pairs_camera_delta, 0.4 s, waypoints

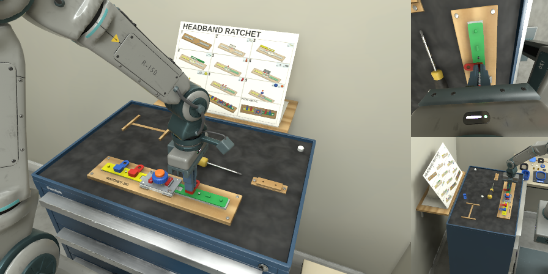R -36 111 703, 0 82 57, -39 53 -75, 4. Base. Camera 538, 0 -82 -57

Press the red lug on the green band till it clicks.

position x=+0 y=+14 z=+10 grip=+3 | base forward=+0 left=+0 turn_left=+0.0
